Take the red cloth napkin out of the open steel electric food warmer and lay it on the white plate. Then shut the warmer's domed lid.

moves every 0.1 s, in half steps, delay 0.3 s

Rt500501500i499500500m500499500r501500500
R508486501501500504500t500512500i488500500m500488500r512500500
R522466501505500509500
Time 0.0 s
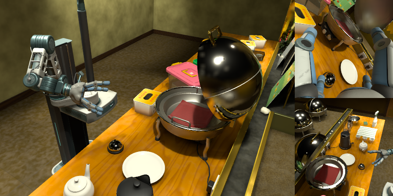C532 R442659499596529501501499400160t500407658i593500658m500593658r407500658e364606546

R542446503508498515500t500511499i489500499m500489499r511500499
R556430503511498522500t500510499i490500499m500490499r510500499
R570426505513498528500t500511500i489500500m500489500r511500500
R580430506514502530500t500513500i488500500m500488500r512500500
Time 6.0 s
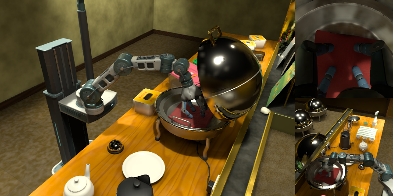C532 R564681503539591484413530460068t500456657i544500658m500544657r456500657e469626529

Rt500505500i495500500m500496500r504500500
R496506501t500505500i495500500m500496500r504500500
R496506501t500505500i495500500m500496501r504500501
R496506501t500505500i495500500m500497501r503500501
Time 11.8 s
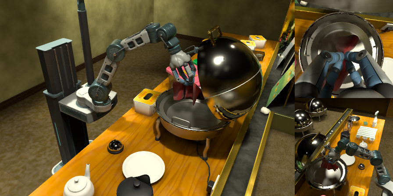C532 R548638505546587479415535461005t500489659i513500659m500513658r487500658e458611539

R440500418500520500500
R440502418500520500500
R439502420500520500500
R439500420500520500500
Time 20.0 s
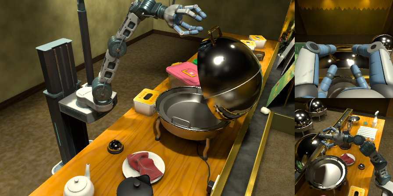C532 R554569508585515449454570445058t500461657i539500658m500538658r461500657e459610551

R500498500498500500500
R500500500
hold
hold
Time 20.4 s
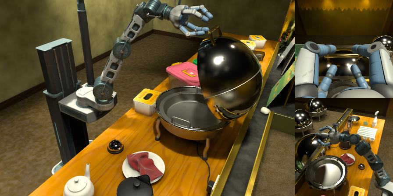C532 R558568505585514449455570445058t500461657i539500658m500538658r461500657e464612550

R513504494t500505500i495500500m500494500r504500500
R526508485
R537510478i495500500m500494500r504500500
R537508476t500505500i495500500m500494500r504500500
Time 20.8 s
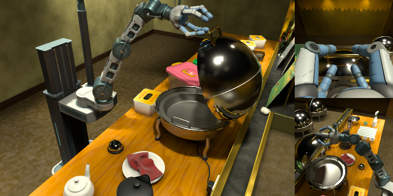C532 R558568505585514448455570445058t500461657i539500658m500538658r461500657e464612550

R532506482t500505500i495500500m500494500r504500500
R524506485t500505500i495500500m500494500r504500500
R513502492t500505500i495500500m500494500r504500500
R506502497t500505500i495500500m500494500r504500500
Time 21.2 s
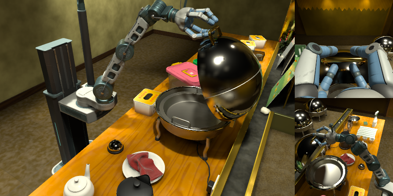C532 R565570501584514448454570445046t500467657i533500657m500532658r465500657e469614549

Rt500505500i495500500m500494500r504500500
R500502498t500505500i495500500m500494500r504500501
R502502496t500505500i495500500m500494499r504500500
Rt500505500i495500500m500494500r504500500
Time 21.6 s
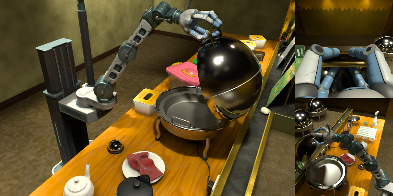C532 R568571499585514448454570445032t500474657i528500658m500525658r470500657e472615548

Rt500505500i495500500m500495500r505500500
R500500500t500505500i495500500m500495500r505500500
Rt500505500i495500500m500495500r505500500
Rt500505500i495500500m500494500r505500500
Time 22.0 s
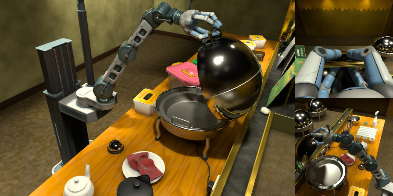C532 R569572499585514448455570445019t500480657i522500658m500518657r474500657e472616547

Rt500505500i495500500m500500499r505500500
Rt500505500i495500500m500501499r505500500
Rt500505500i495500500r505500500
Rt500505500i494500500r505500500
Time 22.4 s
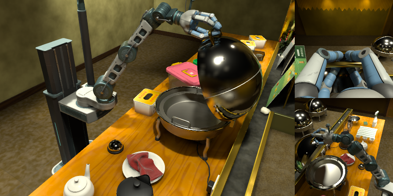C532 R569572499585514448455570445009t500486657i516500658m500513658r480500657e472616547

Rt500505500i494500500r505500500
Ri493500499r506500500
Rt500503498r506500499
Rt500508496i489500494m500493497r509500496
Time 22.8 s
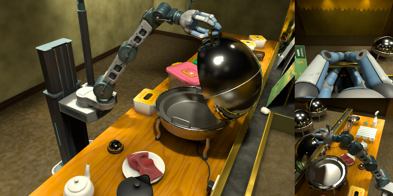C532 R569572499585514449455570445006t500490658i512500659m500515657r485500658e472616547

Rt500515491i479500486m500483490r518500488
R492502503t500520488i472500481m500476486r525500483
R478508511502500502500m500479487
R463516524505500507500t500521487i470500480m500477485r525500483
R448526532507500509500t500523485i468500476m500475482r528500479
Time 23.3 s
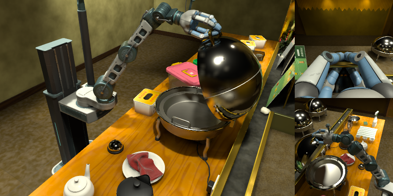C532 R569572499585514448455570445002t500491659i510500659m500512656r488500658e472616547

R435538540507500511500t500525484i465500474m500472480r531500477
R421550549508500515500
R417558550510500517500
R419564550510500517500t500524484
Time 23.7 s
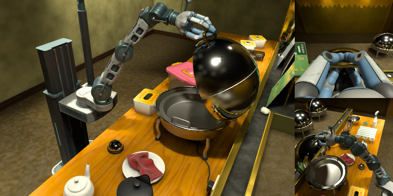C532 R563576502584518449452570447000t500492658i510500658m500510655r490500657e465614547

R421570551510498517500
R423574549512498518500
R428578545512498518500e428498497
R432582544512500518500e432500500
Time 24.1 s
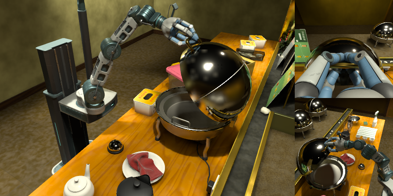C532 R547588512581530450445567451000t500492658i509500658m500510655r490500657e447611546

R437588540512500518500
R441592539512498518500
R445596537512498520500i465500473e431482485
R451598534510498519500e444478477
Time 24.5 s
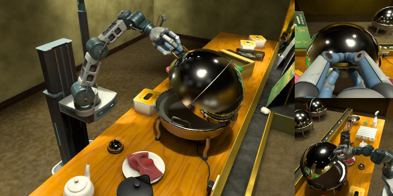C532 R533605521577542452438564455000t500492658i509500658m500510655r490500657e430611545

R458600531510498517500e455480472
R460604527512498518500e469486472
R467600524512500518500e481490473
R473590519510500515500e492494481
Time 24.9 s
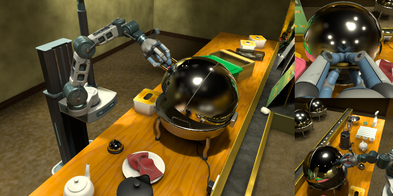C532 R522625527572554456430559460000t500492658i509500658m500510655r490500657e415608542

R480574516508500513500
R486558512507498511500
R491542511505498509500
R493530509503500506500
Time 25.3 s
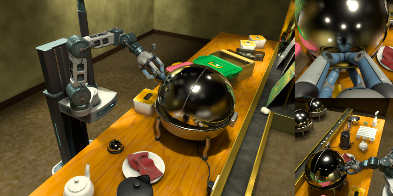C532 R515646531566564460425555464000t500492658i509500658m500509655r490500657e410606537

R495522507503500506500
R495516507
R495512505
R497510506502498502500
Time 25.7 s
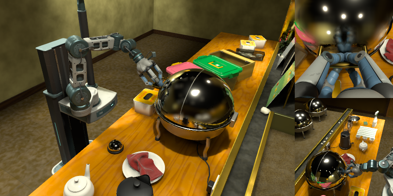C532 R513656532562568462422552465000t500492658i509500658m500509655r490500657e409606537

R497508506
R497508506
R497508506
R497510506
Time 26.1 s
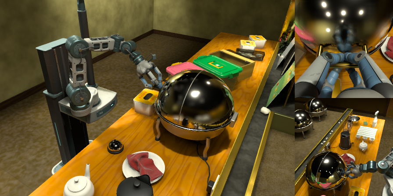C532 R513659533561570462421551466000t500492658i509500658m500509655r490500657e409606537

R497512506
hold
hold
hold
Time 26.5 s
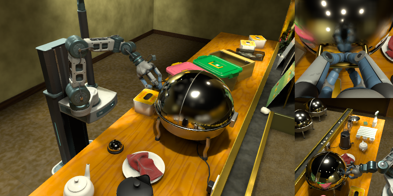C532 R512660533562569463421551466000t500492658i509500658m500509655r490500657e409606537

R497510506500500504500
Re511498489
Ri464500472e513496479
Re513496479
Re515500480
hold
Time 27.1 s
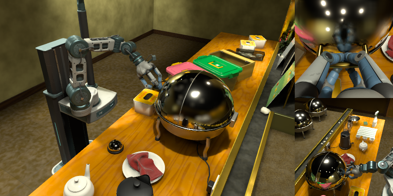C532 R512660533561570463421551466000t500492658i510500658m500509655r490500657e410605536

Re512504485
Rt500523485
Re510510487
Re509512491
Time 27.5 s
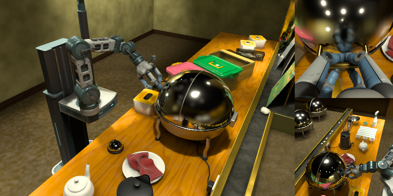C532 R513660533561570463421551466000t500492658i509500658m500509655r490500657e412605533

Re509520489
Re505522495
Re502522502
Re499530508
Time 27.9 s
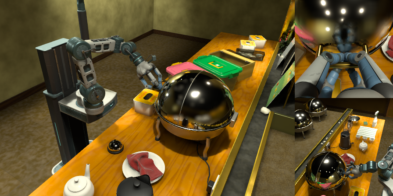C532 R513660532561570463421551466000t500492658i509500658m500509655r490500657e413606531

Re494528513
Re494520519
Re489520525
Re484520530
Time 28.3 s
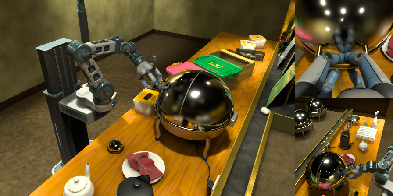C532 R513661532561570463421551466000t500492658i510500658m500509655r490500657e413610531

Re481520536
Re481518542
Re477518554
Re477516556
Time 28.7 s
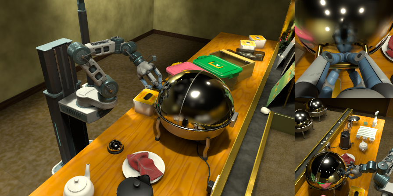C532 R513661532561570463421551466000t500492658i509500658m500509655r490500657e410614536

Re479512556
Re480512560
Rt500513493i478500487m500484491r518500489e486510551
R495502507t500501499i498500499m500499499r502500499
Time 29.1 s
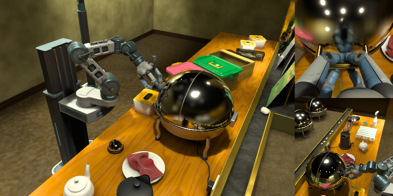C532 R513661532561570463421551466000t500492658i510500658m500509655r490500657e407617546

R493500509t500498500i502500500m500502500r498500500
R493498509t500497500i504500500m500504500r496500500
R488490513t500490499i508500498m500509500r492500499
R482480518t500477499i521500497m500522501r481500499
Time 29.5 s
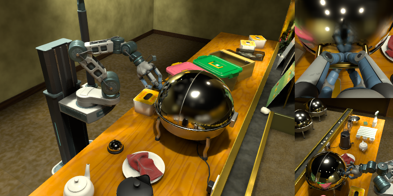C532 R513660532560570462420550466000t500491659i511500659m500510655r489500657e404618555

R473464523502498502500t500471497i530500495m500529502r474500500
R467446526503498504500t500476495i529500494m500521501r480500500
R465434524503500506500t500488498i515500498m500510501
R467430524505500509500t500499500i501500501r496500500
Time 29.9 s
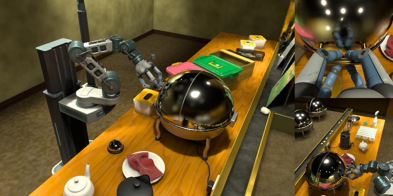C532 R510658534560570463420550466022t500478659i522500659m500519656r481500657e403620555

R473434523505500509500t500504502i494500503
R482446516503500506500
R491464511503500506500i496500501e518482549
R497484506
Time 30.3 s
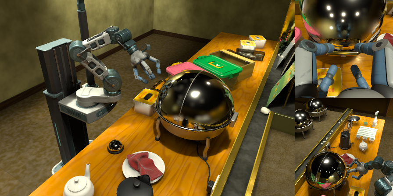C532 R503646539558574465419548467064t500456656i546500655m500539657r461500657e403620562

R500496502
hold
hold
hold
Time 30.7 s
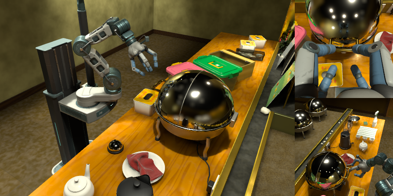C532 R500638541555577467417546468060t500460657i540500657m500539658r461500657e407617571

hold
hold
hold
hold
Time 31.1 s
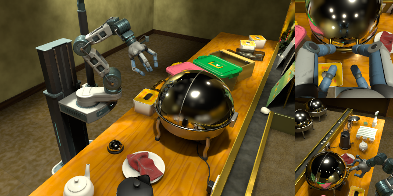C532 R500638541555577467417546468060t500460657i539500657m500539658r461500657e407617571

hold
hold
hold
hold
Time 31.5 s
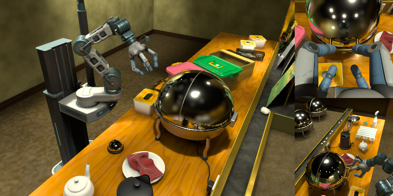C532 R500638541555577467417546468060t500460657i539500657m500539658r461500657e407617571

done
